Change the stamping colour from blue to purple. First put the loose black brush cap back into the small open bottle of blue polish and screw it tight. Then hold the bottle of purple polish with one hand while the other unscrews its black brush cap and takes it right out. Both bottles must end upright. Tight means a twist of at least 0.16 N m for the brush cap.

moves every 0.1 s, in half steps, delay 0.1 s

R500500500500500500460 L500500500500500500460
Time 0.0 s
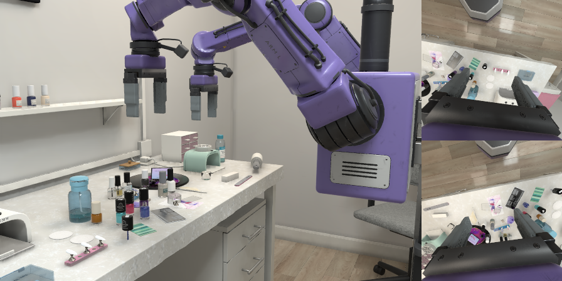C508 R497529580500600500453500412094e576454559 L464518494500600500453500412094e511458424

R493512491496508504460 L498506502500500500460
R478532476489522511471 L494518506500498500462
R464550464481538521500 L491532509
R457560457472552526500 L487540511500496500500
R457556457468560530500 L487546515500494500500
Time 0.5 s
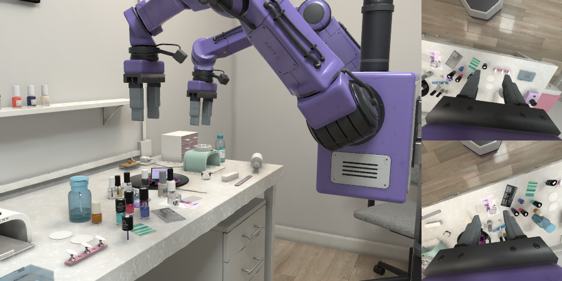C508 R493535575491599493440489420050e575455559 L463522495500600500454500411050e510459425

R459552459464564530500 L485552517500492500500
R462546463462564528500 L485556519500492500500
R464542466458564525500 L483560519500492500500e476522522
R464540468456562523500 L481562519500490500500e474524524
R466536470454562523500 L481562519500490500500e476524524
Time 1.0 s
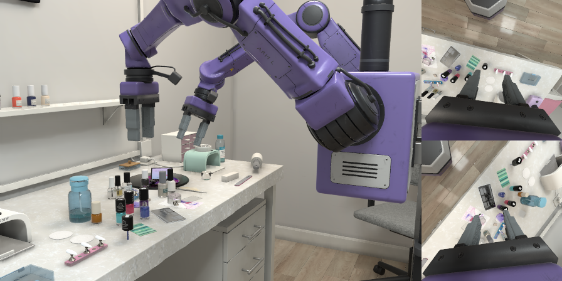C508 R484547566463590476417457465050e575456563 L460534499500600500459500409050e506462430

R468534474455562521500 L481560519500490500500e480524527
R470532474453562519500 L483560519500490500500e480524529
R470532476451562517500 L483562521502488500500e480526529
R470532476451560517500 L481562521502488502500e480526531
R472534476451560517500 L481564519500488502500
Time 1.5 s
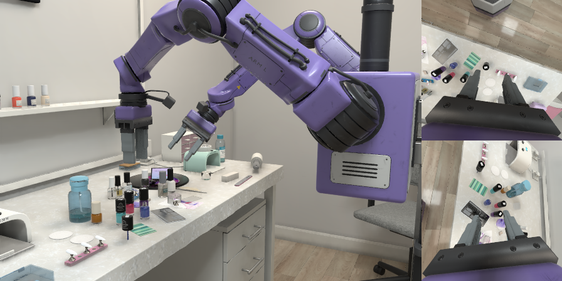C508 R476555560438572470422443525050e576462576 L455548503501600500468500405050e501468437

R471532478449560515500 L481562519500490502500
R473532480449560513500 L483562519500490500500
R473530484449558515500 L483560521500492500500
R473532488449558515500e514684567 L483560517500492500500
R471534490447560517500e504664534 L485558515502492500500
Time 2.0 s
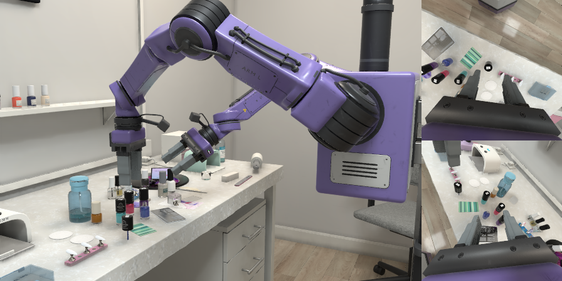C508 R470563554419555478451457575050e579491602 L451563508500600499475499403050e497475445

R469538488447560517500 L487552511
R467542484447560517500 L489548509502496502500
R465550484451554515500 L491544507500498502500
R465560486457546515500 L494540506e491528511
R467562490471532512500 L498534504
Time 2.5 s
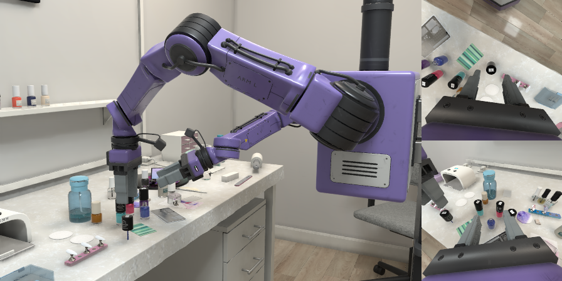C508 R462573551409541499494490599050e576523603 L448574510500600500479500402050e494481450

R470560494486518507500 L500530502
R478540499 L500520500
L500510500
R498506500500500500500
R500500500
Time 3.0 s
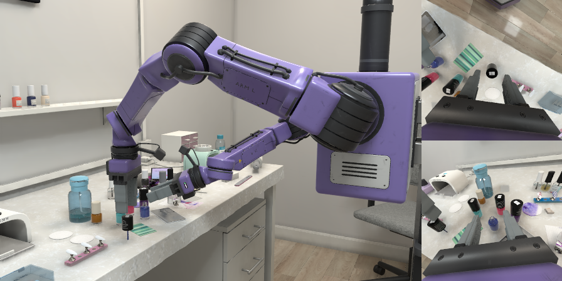C508 R457582550407537505505500600050e572536596 L448580511500600500479500402050e493485451

hold
L500500500
hold
R498504500 L500504500
R490522499 L500524500
R480542499 L500542498
R472556500 L502548498
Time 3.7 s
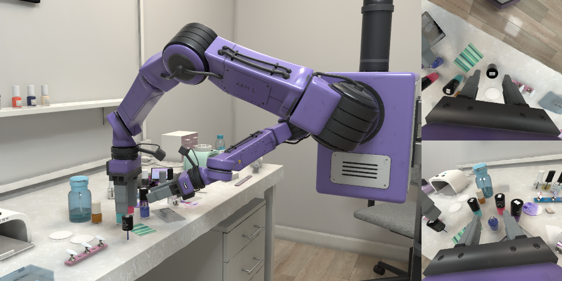C508 R457584550407537505505500600050e571536595 L448581511500600500479500402050e492486452

R472558500 L500540498
R478546501
R486534499 L500508500
R494518500 L500500500
hold
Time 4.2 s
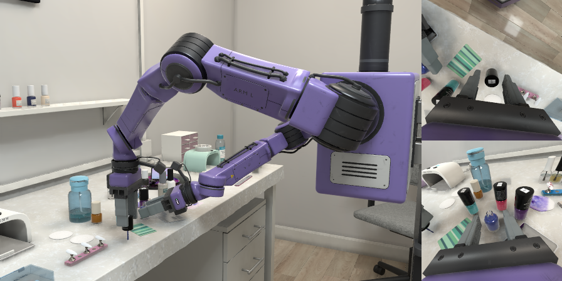C508 R451595550407537505505500600050e568543589 L448588510500600500479500402050e491490453

hold
R500500500500500500472 L500500500500500500472
hold
hold
hold
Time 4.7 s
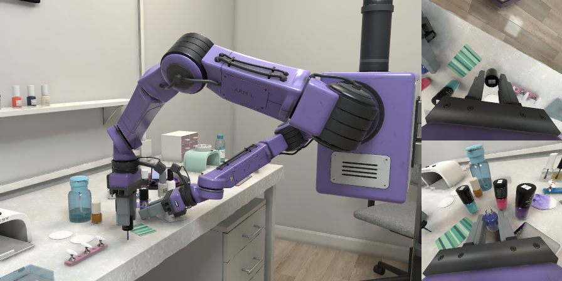C508 R451596550407537505505500600027e568543588 L448588511500600500479500402028e491490453

hold
R500494500500500500494 L500486500500500500493
R500486500 L500468500500500500504
R502476498 L502440502
R506472494 L504418506e509464485
R513474487 L510414527
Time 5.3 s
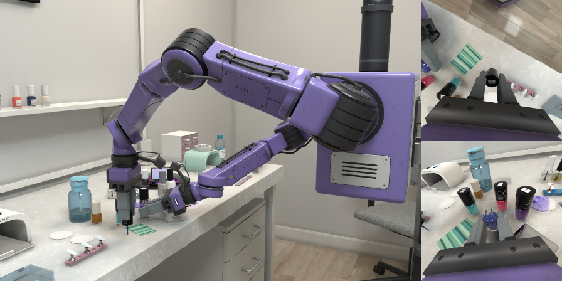C508 R451594550407538505505500600027e568542589 L448584511500600500479500402027e492487453

R517480481 L519424551
R520486477 L529446580
R519492479 L537464601
R519496479 L539478607
R517498479 L537484601
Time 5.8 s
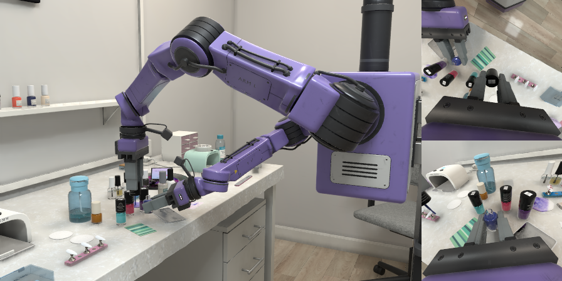C508 R454590546407538505505500600027e568540591 L452568523500600500479500402027e496483459

R513498485 L533486584
L526490568
L517492547
R500500498
hold
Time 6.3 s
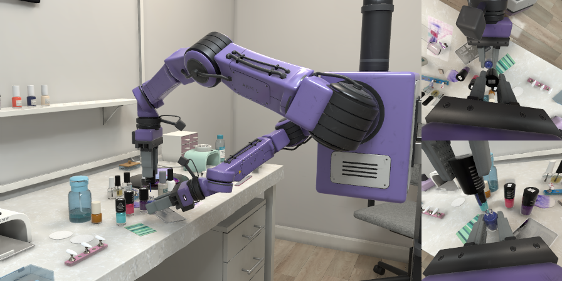C508 R457589543407537505505500600027e568540591 L459565542500600500479500402027e502488473

R500500498 L500500500
hold
hold
L498504500
L496512502
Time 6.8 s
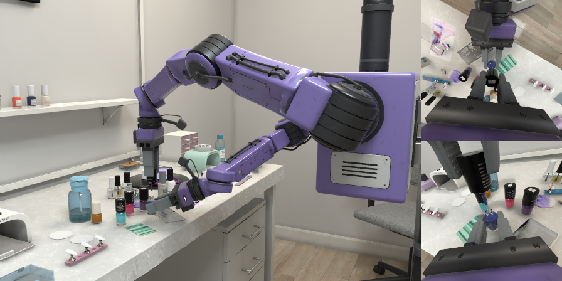C508 R457589543407538505505500600027e568540591 L460565543500600500479500402027e502488474

L496524502
L498536502e492524501
L500544500
L500544500
L500538498
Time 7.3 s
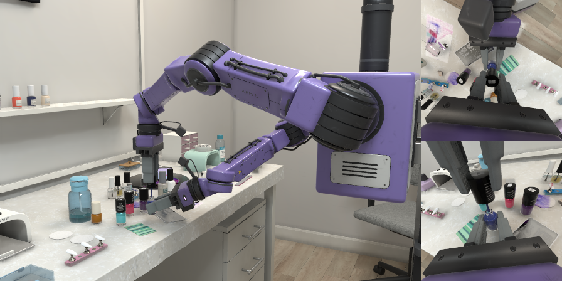C508 R457589543407538505505500600027e568540591 L459571543500600500479500402027e501492475

L502530498
L502524500
L500518500
L500512500
hold
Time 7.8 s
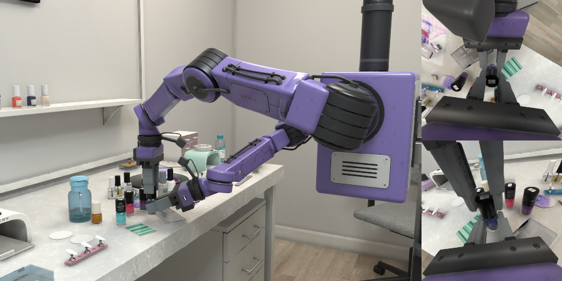C508 R457589543407538505505500600027e568540591 L459578543500600500479500402027e500496475

hold
hold
hold
hold
L500502500500546500500
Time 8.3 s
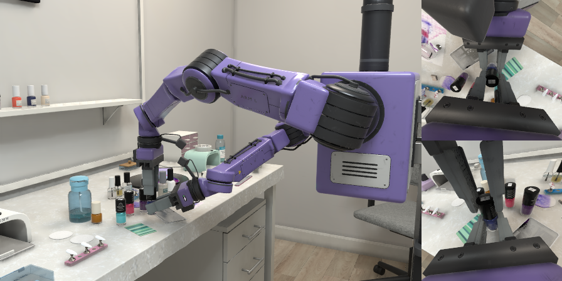C508 R457590543407538505505500600027e568540591 L459578543500600500479500402027e500496475

L500504500500592500500
L500504500500626500500
L500504498500632500500
L500502498500634500500e485520483
L500502498500634500500
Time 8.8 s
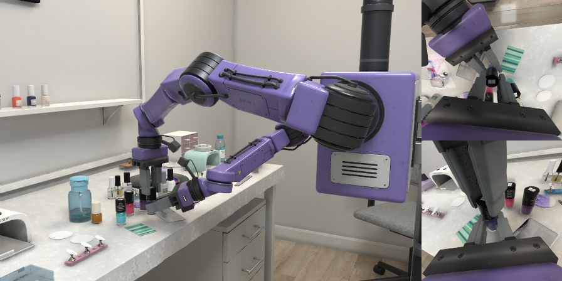C508 R457590543407538505505500600027e568540591 L459579543500600500424500435027e499498474

L500502500500634500500
L498504500500634500500
L500504500500634500500e491522489
L500504500502634500500
L500504498502634500500
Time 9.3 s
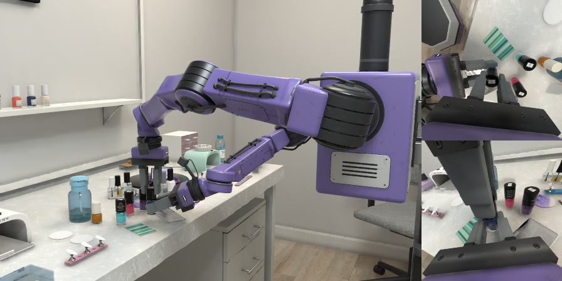C508 R457590543408538505505500600027e568540591 L459579543501600500403501524027e496502471

L500504498502634500500
L500502500502634500500e491524489
L500502500502634500500
L500504500502634500500
L498504500502634500500
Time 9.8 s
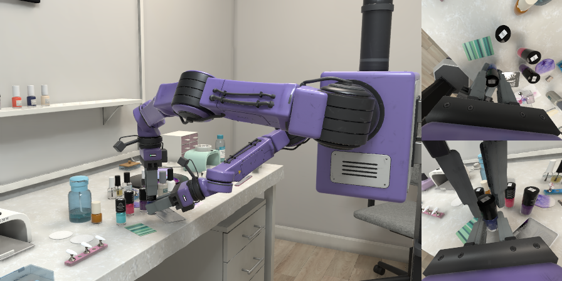C508 R457590543408538505505500600027e568540591 L459579543500600500472500596027e494507469

L500502500502634500500e494520494
L500502500500634500500
L500502500500634500500
Re502500500 L500502500502626500500e496522496
L500504500502586498500
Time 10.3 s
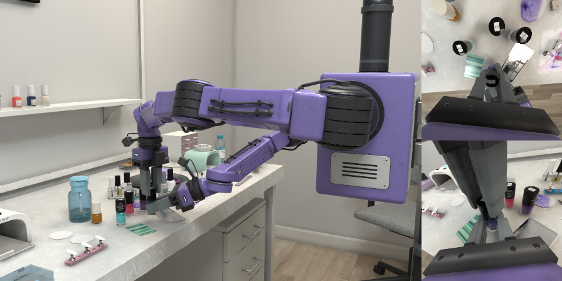C508 R457590543408538505506500600027e568540591 L459579543500600500576500564027e493510468

L500504500500542500500
L500502500500512500500
L500502500
hold
L500502500
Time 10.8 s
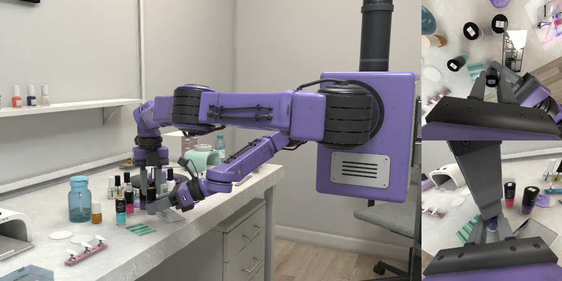C508 R457590543408538505505500600027e568540591 L459579543500600500595500531027e493512467

hold
L500502500500500498511
L500502500500488500500
L500502500500472500500
L500500500500440500500
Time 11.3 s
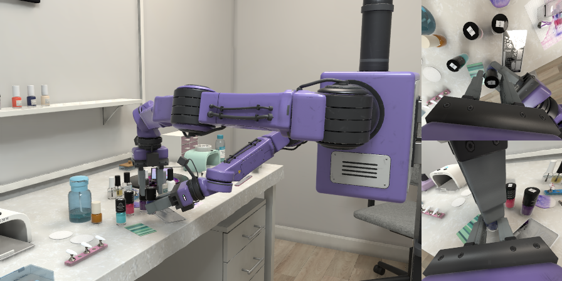C508 R457589543407537505505500600027e568540591 L459579543500600500595500532038e493513467

L500498500500408500500
L500498500500384500500e502486504
L500498502500374500500
L502500500500372500500
L500500500500372500500
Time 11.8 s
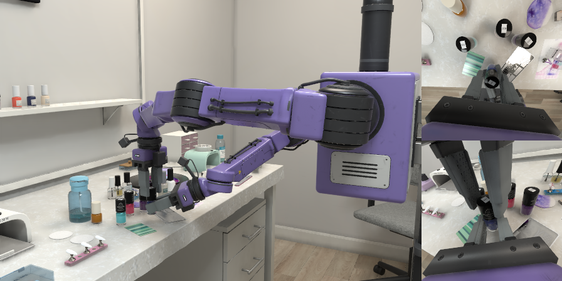C508 R457589543407537505505500600027e568540591 L459579543500600500551500586038e493510468

L500500498498372500500e506484504
L500500500498372500500
L500500500498372500500
L500498500500372500500e504486506
L500498498500372500500
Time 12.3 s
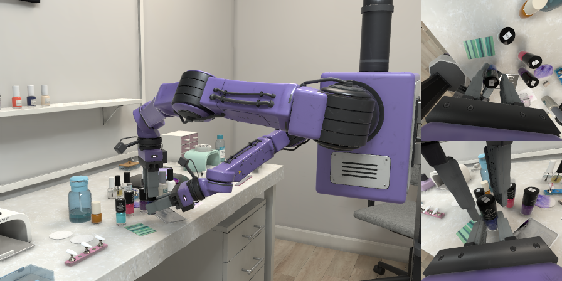C508 R457589543407538505505500600027e568540591 L459580543500600500454500589038e495506470

L502500498500372500500
L500500500498372500500
L500500502498372500500
L500498500498372500500e511484511
L500498500500372500500
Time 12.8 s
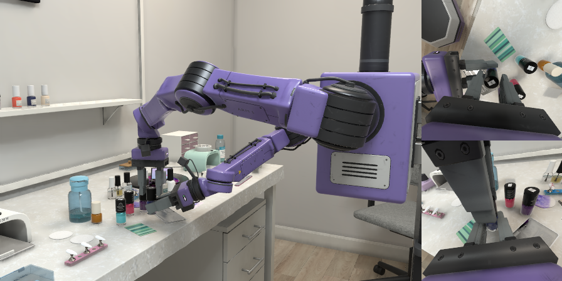C508 R457589543407538505505500600027e568540591 L459580543500600500400500508038e497502472

L500500498500372500500
L500500500500372500500e509488511
L502500500498374500500
L500498500500374500500
L500498500500404500500
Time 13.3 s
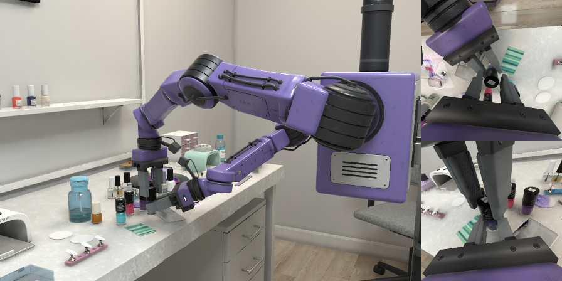C508 R457590543407538505505500600027e568540591 L459580543500600500440500420038e499498474

L500500498500448500500
hold
L500500500
hold
hold
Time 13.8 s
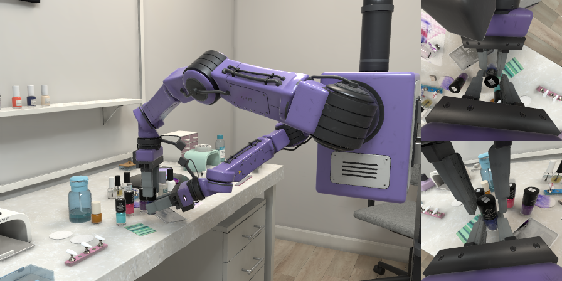C508 R457589543407538505505500600027e568540591 L459579543500600500479500402038e500497476

hold
hold
L500500500500500500484
hold
hold
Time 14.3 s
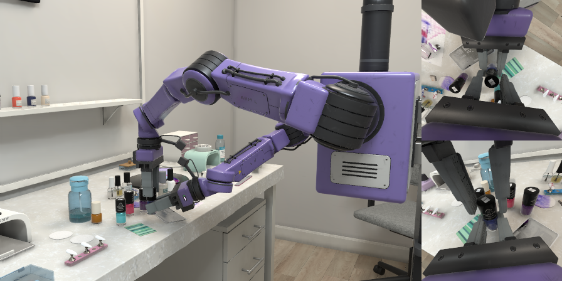C508 R457589543407538505505500600027e568540591 L459579543500600500479500402028e500497476

hold
L502500500500522500493
L502500500500564500504
L500500500500600500500e489512485
L500500500500618500500
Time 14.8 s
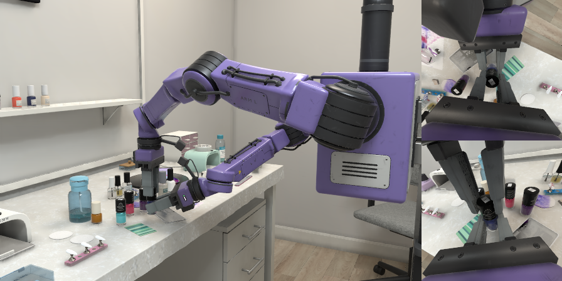C508 R457589543407537505505500600027e568540591 L459579543500600500465500406027e500497475

L500500498500620500500
L500500498502620500500
L500500498502620500500
L500500500500622500500e489520489
L500500500500622500500
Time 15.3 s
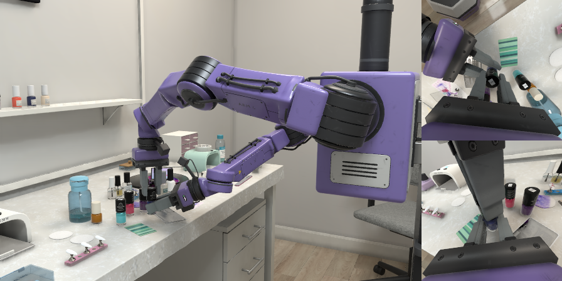C508 R457589543407538505505499600027e568540591 L459579543500600500404500473027e497500473

L500500500500622500500
L500500500500622500500
L500500498500622500500e489522489
L500500498500620498500
L498500498500620498500
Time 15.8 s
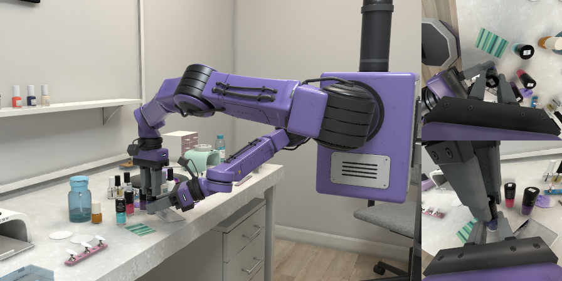C508 R457589543408538505505500600027e568540591 L459580543500600500423500564027e495504470

L498500500500620498500
L498500500502622500500
L500500500502622500500
L500500498500622500500e495520490
L500500498500610500500
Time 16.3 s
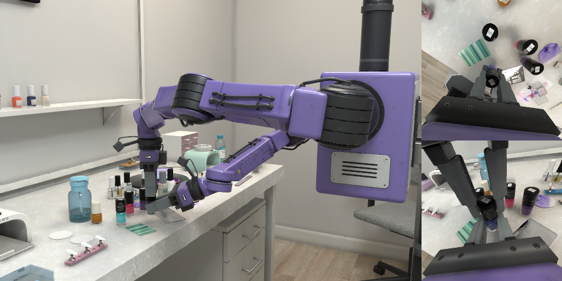C508 R457590543408538505505500600027e568540591 L459580543500600500508500600027e494508469

L500500500500592500500
L498498500500564500500
L500498500500534500500
hold
L500500500500504500500
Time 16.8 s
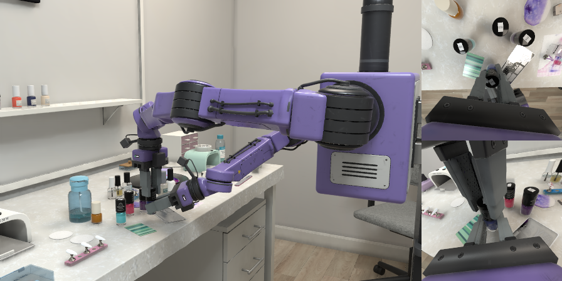C508 R457589543408538506506500600027e568540591 L459580543500600500566500575027e493511468

hold
hold
hold
hold
hold
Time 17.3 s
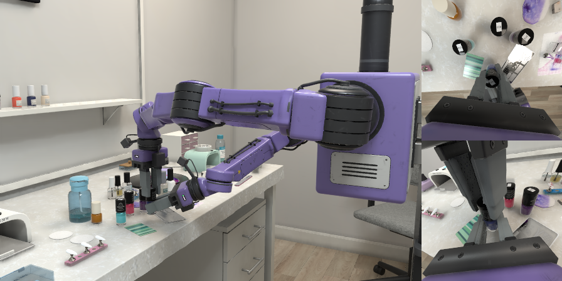C508 R457590543408538506506500600027e568540591 L459580543500600500567500575027e493511468

hold
hold
hold
hold
hold
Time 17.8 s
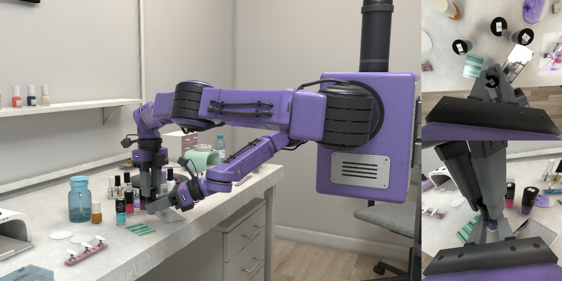C508 R457590543408538506506500600027e568540591 L459580543500600500567500574027e493511468

hold
hold
hold
hold
hold
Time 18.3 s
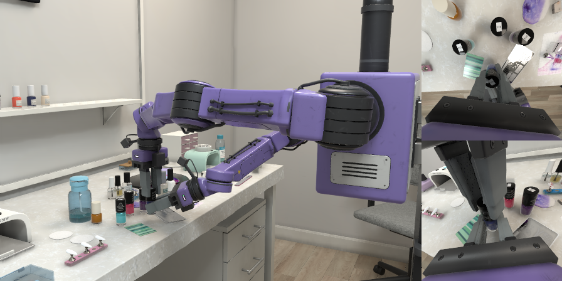C508 R457590543408538506506500600027e568540591 L459580543500600500567500574027e493511468

hold
hold
hold
hold
hold
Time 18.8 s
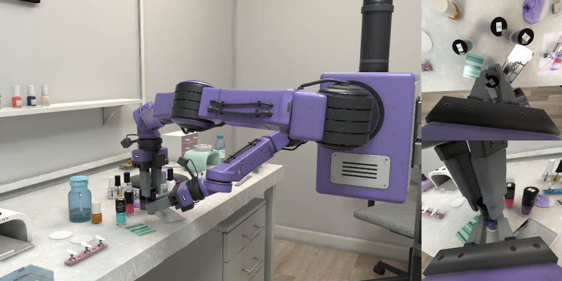C508 R457590543408538506506500600027e568540591 L459580543500600500567500574027e493511468

hold
hold
hold
hold
hold
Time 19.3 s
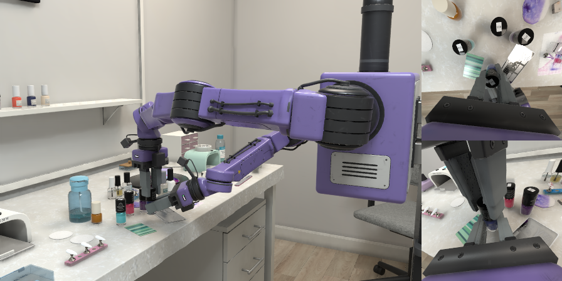C508 R457590543408538506506500600027e568540591 L459580543500600500567500574027e493511468

hold
hold
hold
hold
L500498500500500500523
